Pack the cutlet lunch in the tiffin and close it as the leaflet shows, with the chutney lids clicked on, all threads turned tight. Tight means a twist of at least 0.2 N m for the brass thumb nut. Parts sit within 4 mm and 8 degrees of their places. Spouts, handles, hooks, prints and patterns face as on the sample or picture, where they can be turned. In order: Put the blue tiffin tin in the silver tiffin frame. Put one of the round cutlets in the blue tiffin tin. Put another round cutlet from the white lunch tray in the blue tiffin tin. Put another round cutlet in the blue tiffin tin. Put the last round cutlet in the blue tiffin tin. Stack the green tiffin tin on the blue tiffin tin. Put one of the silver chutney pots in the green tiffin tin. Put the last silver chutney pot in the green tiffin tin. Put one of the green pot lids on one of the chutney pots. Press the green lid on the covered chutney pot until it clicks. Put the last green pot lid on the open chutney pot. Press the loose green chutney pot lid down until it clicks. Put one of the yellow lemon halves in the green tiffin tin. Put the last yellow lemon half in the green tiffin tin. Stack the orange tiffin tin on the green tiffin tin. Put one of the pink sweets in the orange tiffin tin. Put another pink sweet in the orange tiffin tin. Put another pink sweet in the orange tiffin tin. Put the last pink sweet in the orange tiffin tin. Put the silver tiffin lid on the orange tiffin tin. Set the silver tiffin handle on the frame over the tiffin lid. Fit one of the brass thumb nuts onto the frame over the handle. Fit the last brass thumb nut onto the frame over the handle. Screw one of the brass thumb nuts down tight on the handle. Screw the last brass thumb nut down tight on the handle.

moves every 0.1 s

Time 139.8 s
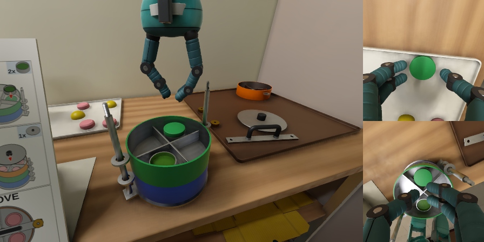C531 R496520311500600501599500487010t500485645i512513647m488513647e547456257 L367558358500600500465500594052t500535646i512466647m488466647e384459297 E530530

R521458493499487500500 L500514499t500496500i500504500m500505500
R532472490499487500500 L500509500t500495500i500505500
R537487488499489500500 Lt500495500i500505500m500505500
R532497490500492500500 Lt500495500i500505500m500506500
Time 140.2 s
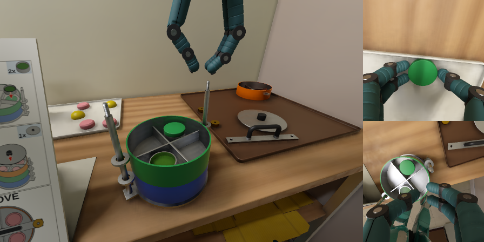C531 R509509307500600500600500504010t500485645i512513647m488513647e559448253 L367562358500600500465500594043t500530646i512471647m488471647e385462298 E530530

R521500493500495500500 Lt500495500i500505500m500506500
R510501497 Lt500498500i500505500m500502500
R503500500499499500500 Li500501499m500502499
R500501500 Lt500495499i500503499m500504499
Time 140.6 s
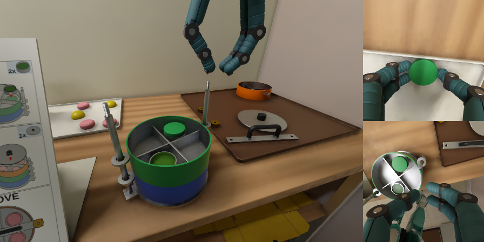C531 R513509306500600500600500508010t500485645i512513647m488513647e565448252 L367561358500600500465500594040t500530646i512473647m488472647e385462298 E530530

Lt500491497i500505498m500507498
R501501499 L500499500500501500500t500489497i500506499m500508498
R511501497500498500500 L500491500500504500500
R522502493500495500500 L502483499500507500500i500507499
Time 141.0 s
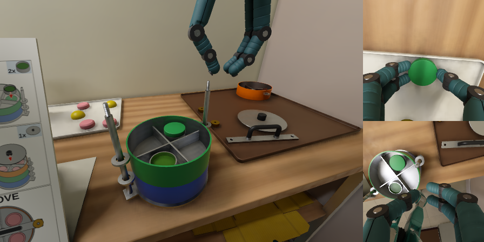C531 R516510305500600500599500510010t500485645i512513647m488513647e567448251 L367559358500600500468500595038t500528645i512473647m488473647e385461297 E530530

R536504488500492500500e532498486 L516482497500512500500t500491498
R546506485500491500500 L532487494500516500500
R551508484500490500500 L544490492500519500500
R552509484500489500500 L549491491500520500500
